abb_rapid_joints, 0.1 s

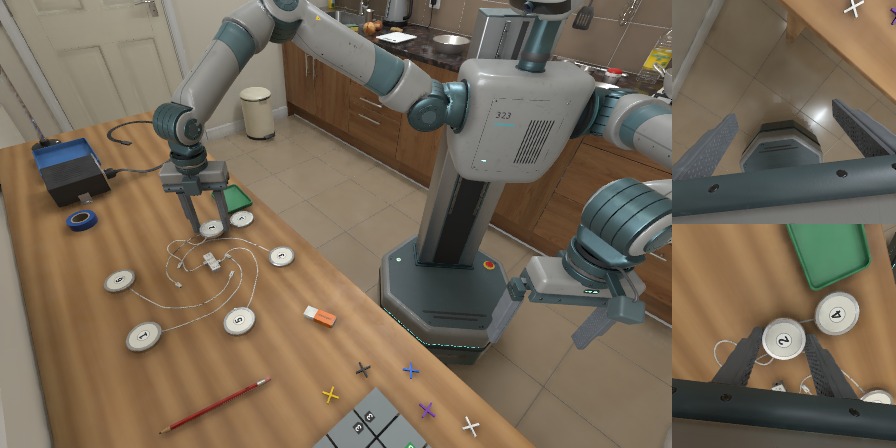R joints -7 123 -32 84 133 -61 -36, 391 -762 27, 0 0 -100, -18 98 0, 59. L joints 100 -2 -87 63 97 -97 67, 657 -108 72, 0 0 -100, 0 -100 0, 128. Torso joints 523. Camera 974 -422 574, -75 -5 -66, -8 100 1
T_ROB_R: MoveAbsJ [-6.9,123.4,-32.4,84.4,133.2,-60.8,-35.6], vmax, fine, tool0;
T_ROB_R: g_MoveTo 58.6;
T_ROB_L: MoveAbsJ [99.6,-2.4,-86.9,63.5,97.3,-96.6,66.6], vmax, fine, tool0;
T_ROB_L: g_MoveTo 128.0;
Set_torso [522.7];

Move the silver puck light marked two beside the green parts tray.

T_ROB_R: MoveAbsJ [-7.4,122.8,-32.6,84.8,132.8,-59.4,-35.3], vmax, fine, tool0;
T_ROB_R: g_MoveTo 48.7;
T_ROB_L: MoveAbsJ [99.6,-2.3,-86.9,63.5,97.3,-96.5,66.6], vmax, fine, tool0;
